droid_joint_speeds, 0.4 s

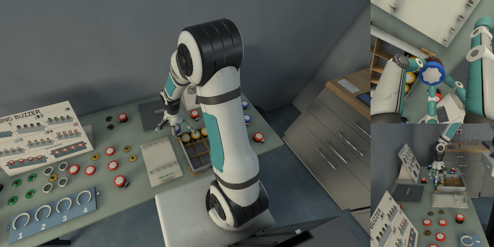R joints -7 30 119 -5 30 32, 514 46 925, 2 -4 -100, 93 -36 4, 51, tips 0 -33 147, 104 -34 137, 20 28 146, -20 28 147, -105 -34 135. Torso joints 752. Base. Camera 11 163 1687, 55 -19 -82, -33 -95 0

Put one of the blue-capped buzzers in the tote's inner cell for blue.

[0.10, -0.04, 0.08, -0.03, -0.06, 0.38, 0.70, 0.000, 0.000, 0.000, 0.000, 0.000, 0.000, 0.000, 0.000, 0.000, 0.000, 0.000, 0.000, 0.000, 0.000, 0.000, 0.000, 0.000, 0.000, 0.000]
